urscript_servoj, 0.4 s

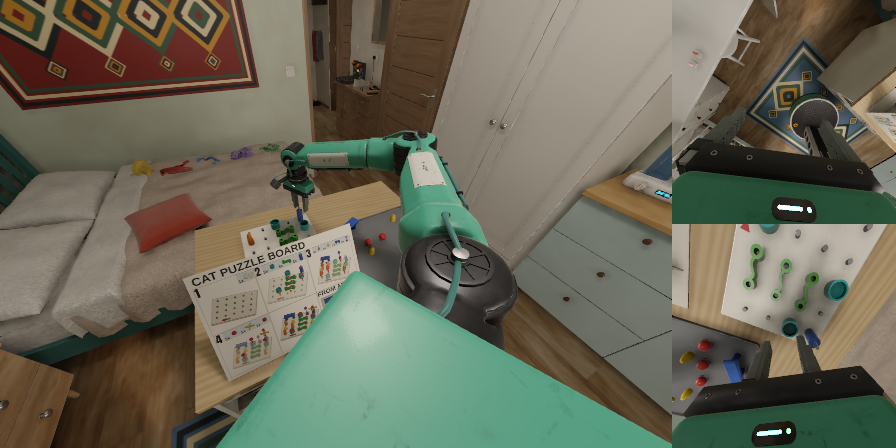R joints 83 68 -95 81 -91 78 101, 601 -548 152, 1 1 -100, 100 3 1, 37. L joints 141 67 -125 99 110 -100 28, 519 460 447, 0 0 -100, 0 -100 0, 110. Torso joints 736. Base. Head -55 43. Camera 102 -68 695, 42 -60 -68, -82 -57 0
servoj([1.4527, 1.1828, -1.6598, 1.4107, -1.5807, 1.3554, 1.7694]) # right
rq_move(169) # right
servoj([2.4686, 1.1756, -2.1843, 1.7304, 1.9183, -1.7504, 0.4838]) # left
rq_move(0) # left
set_torso([0.736])
set_base([0.000, 0.000, 0.0000])
set_head([-0.9613, 0.7509])

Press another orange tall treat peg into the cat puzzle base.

servoj([1.4315, 1.4005, -1.6332, 1.4592, -1.5624, 1.3594, 1.1918]) # right
rq_move(168) # right
servoj([2.4677, 1.1747, -2.1846, 1.7296, 1.9179, -1.7496, 0.4835]) # left
set_base([0.000, 0.000, -0.0004])
